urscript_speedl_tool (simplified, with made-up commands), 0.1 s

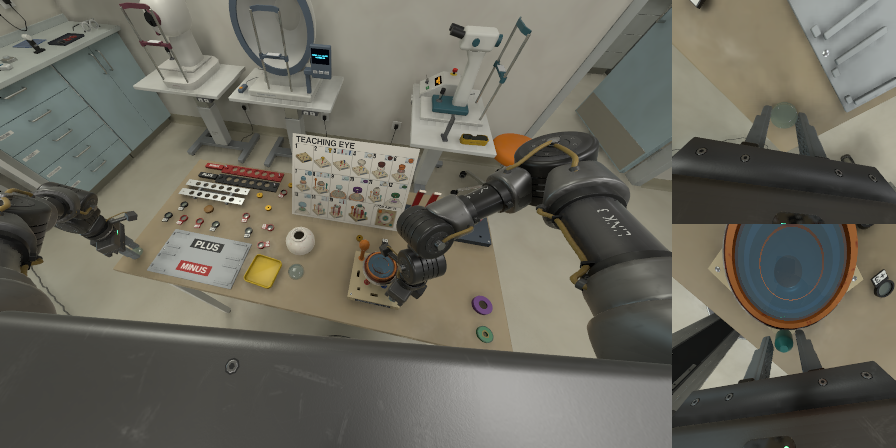R 174 637 183, 0 100 0, 65 0 76, 32. L -705 708 348, 0 100 0, 49 0 -87, 35. Base. Camera 1581, 0 84 54, 100 0 0

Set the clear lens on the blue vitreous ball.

right: speedl(in_tool([-0.059, 0.008, -0.098, 0.00, 0.00, 0.00]), a=5)
right: rq_move(180)
left: speedl(in_tool([0.094, 0.069, -0.105, 0.00, 0.00, 0.00]), a=5)
left: rq_move(185)
set_base([0.000, 0.000, 0.00])
